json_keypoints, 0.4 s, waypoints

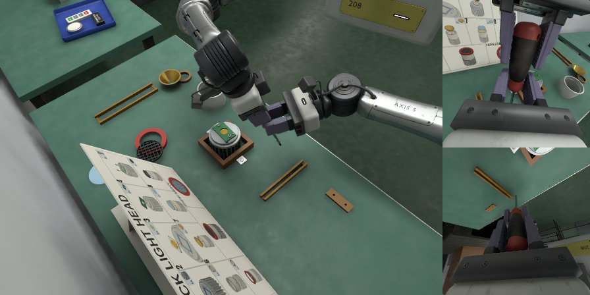R 556 -95 1036, -30 28 -91, -70 -71 1, 33. L 538 -78 995, 69 -68 -25, -70 -71 1, 30. Base. Camera 941 120 1537, -43 -37 -82, -57 82 -7
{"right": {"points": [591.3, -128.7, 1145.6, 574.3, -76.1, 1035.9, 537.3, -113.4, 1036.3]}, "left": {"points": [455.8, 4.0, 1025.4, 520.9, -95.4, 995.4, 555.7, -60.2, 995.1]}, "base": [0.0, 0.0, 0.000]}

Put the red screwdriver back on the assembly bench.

{"right": {"points": [591.3, -128.9, 1145.4, 578.8, -71.5, 1035.7, 532.7, -118.0, 1036.2]}, "left": {"points": [455.7, 3.9, 1025.3, 531.3, -84.9, 995.3, 545.3, -70.7, 995.2]}, "base": [-0.1, 0.0, 0.000]}
